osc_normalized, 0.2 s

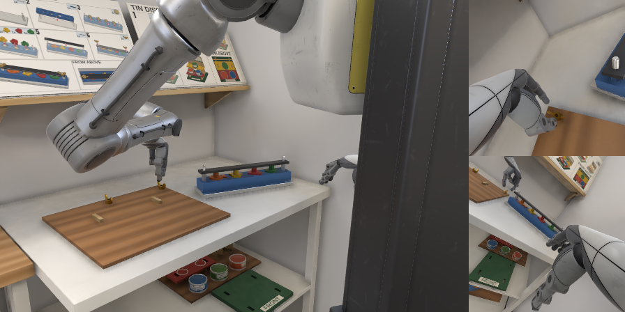R 357 -159 62, 31 12 -94, 88 33 34, 104, tips 9 -10 133, 25 112 135, 7 113 135, -11 113 131. L 647 306 57, 0 0 -100, -96 28 0, 19, tips 15 -26 134, 17 -76 135, 7 -47 80, -11 -43 71. Base. Camera -485 400 415, 93 -27 -25, -28 -96 2

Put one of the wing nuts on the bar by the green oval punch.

[0.000, 0.000, 0.000, 0.000, 0.000, 0.000, -1.00, 0.000, 0.000, 0.000, 0.000, 0.000, 0.000, 0.000, 0.000, 0.000, 0.000, 0.000, 0.000, -0.010, 0.011, -0.099, 0.017, -0.007, -0.022, 0.63, 0.000, 0.000, 0.000, 0.000, 0.000, 0.000, 0.000, 0.000, 0.000, 0.000, 0.000, 0.000, 0.000, 0.000, 0.000]
